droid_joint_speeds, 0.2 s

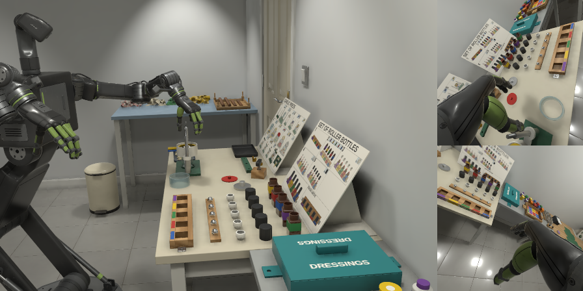R joints 120 99 -92 122 -93 82 -157, 364 -426 313, -1 0 -100, 100 0 -1, 96, tips 15 -12 123, 21 106 124, 4 106 125, -13 107 122, -28 104 102. L joints 72 48 -60 100 68 -73 20, 550 193 221, -1 -1 -100, -90 44 0, 79, tips 15 1 125, 24 -95 126, 7 -92 126, -10 -40 66, -21 -39 60. Torso joints 435. Base. Camera 965 -1310 597, -18 94 -28, 98 18 -3

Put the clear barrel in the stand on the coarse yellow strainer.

[0.00, -0.01, 0.00, 0.00, 0.00, 0.00, 0.00, 0.00, 0.000, 0.000, 0.000, 0.000, 0.000, 0.000, 0.000, 0.000, 0.000, 0.000, 0.000, 0.000, 0.000, 0.000, 0.000, -0.43, -0.01, -0.19, 0.46, -0.63, 0.19, 0.67, 0.00, 0.000, 0.000, 0.000, 0.001, -0.007, -0.001, 0.000, -0.020, -0.003, 0.000, 0.000, 0.000, 0.000, 0.000, 0.000, 0.000, 0.000, 0.000, 0.00]
